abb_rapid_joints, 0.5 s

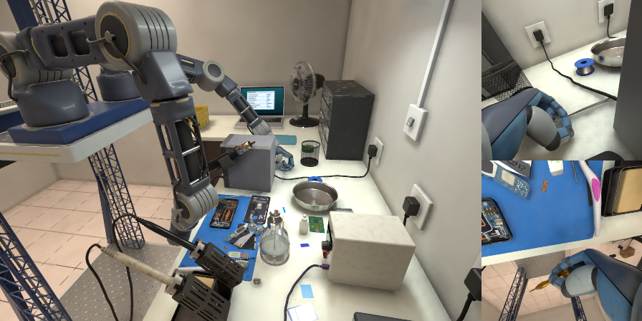R joints 15 81 -2 93 12 44 38, 506 -173 60, -61 71 -36, -10 -51 -85, 0, tips 20 36 102, 20 49 106, 4 41 103, -9 32 50. L joints 43 103 34 54 47 17 -82, 795 276 0, 5 -50 -87, -99 -11 1, 0, tips 15 -29 91, 16 -43 92, 5 -37 60, -9 -34 53. Torso joints 724. Camera 813 -630 516, -21 87 -45, 98 20 -6
T_ROB_R: MoveAbsJ [14.5,80.6,-2.3,92.6,11.8,44.2,38.1], vmax, fine, tool0;
T_ROB_R: g_MoveTo 0.0;
T_ROB_R: Set_thumb [19.6,36.2,101.7];
T_ROB_R: Set_index [20.2,48.7,105.7];
T_ROB_R: Set_middle [4.3,40.8,103.1];
T_ROB_R: Set_ring [-8.5,32.0,49.6];
T_ROB_L: MoveAbsJ [42.6,103.3,33.6,54.0,47.3,17.2,-81.8], vmax, fine, tool0;
T_ROB_L: g_MoveTo 0.0;
T_ROB_L: Set_thumb [14.8,-29.5,90.6];
T_ROB_L: Set_index [16.1,-42.6,91.9];
T_ROB_L: Set_middle [5.3,-36.5,59.9];
T_ROB_L: Set_ring [-8.7,-34.0,53.0];
Set_torso [723.6];

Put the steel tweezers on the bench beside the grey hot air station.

T_ROB_R: Set_thumb [15.5,40.6,100.1];
T_ROB_R: Set_index [18.5,41.2,103.1];
T_ROB_R: Set_middle [4.5,40.8,103.1];
T_ROB_L: MoveAbsJ [42.4,103.5,33.5,53.5,47.3,17.4,-81.7], vmax, fine, tool0;
T_ROB_L: g_MoveTo 0.4;
T_ROB_L: Set_thumb [15.0,-30.9,90.1];
T_ROB_L: Set_index [16.2,-41.3,91.3];
T_ROB_L: Set_middle [5.2,-36.8,59.7];
T_ROB_L: Set_ring [-8.7,-33.9,53.9];
